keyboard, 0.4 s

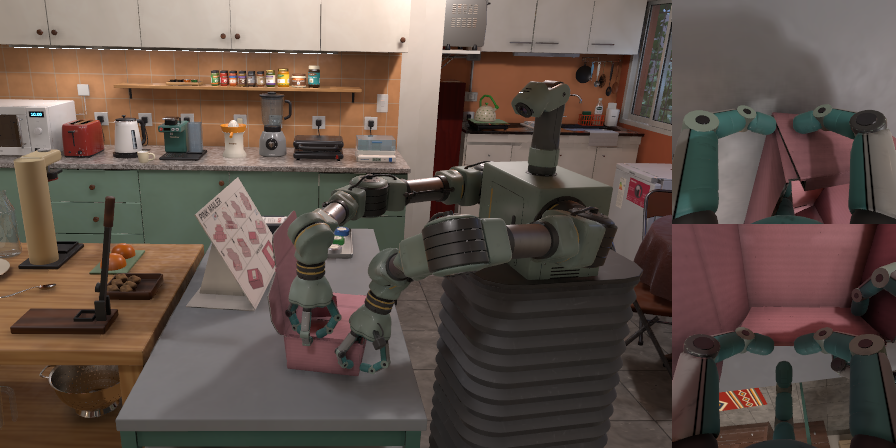R -42 610 1066, 1 100 0, 78 0 -63, 24, tips 0 -20 132, 17 10 133, -18 10 132. L 54 674 1057, -29 96 -3, -77 -25 -59, 19, tips 0 18 129, 15 -9 129, -14 -10 127. Base. Camera 693, 1 31 95, 100 -2 0

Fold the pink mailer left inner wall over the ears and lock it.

R> f17 w2 L> d1 x1
